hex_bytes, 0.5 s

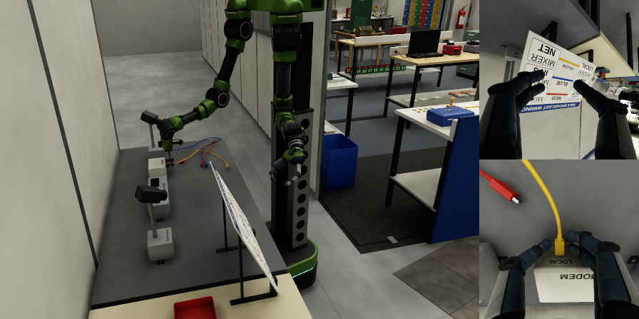R -411 851 1803, 1 100 -2, 32 -2 -95, 22, tips 0 -20 145, 12 19 146, -12 19 146. L 133 669 1230, -53 57 -63, 76 0 -64, 44, tips 0 31 145, 12 -30 146, -12 -30 147. Base. Camera 899, -1 42 91, 100 3 0

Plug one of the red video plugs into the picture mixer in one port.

85280E7038077C77FFD36800800800800800800800800800800800800800800800A6A800800800800800800800800800800800800
